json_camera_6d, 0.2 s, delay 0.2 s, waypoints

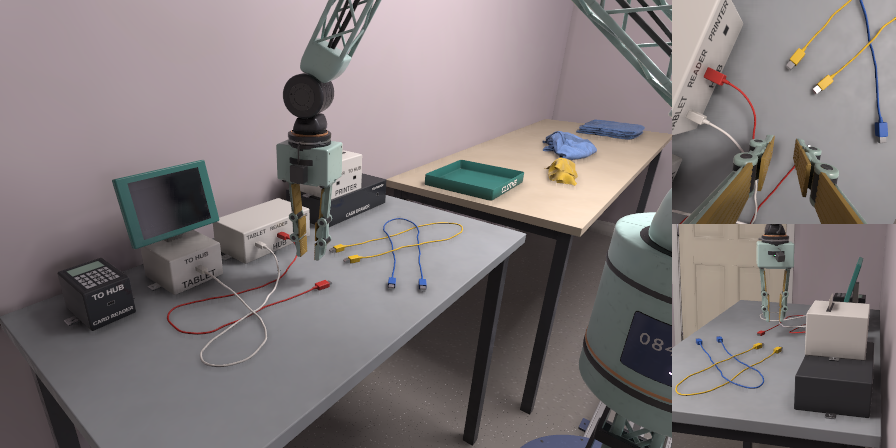R -58 51 1040, -1 92 40, 92 17 -36, 33. Camera 1358, 1 -92 -39
{"arm": {"position": [-0.058, 0.051, 1.040], "rotation": [0.400, -0.359, 0.843, 0.916, 0.171, -0.362], "gripper": 0.033}}

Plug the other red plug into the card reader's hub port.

{"arm": {"position": [-0.037, 0.081, 1.006], "rotation": [0.782, -0.238, 0.576, 0.624, 0.308, -0.719], "gripper": 0.033}}
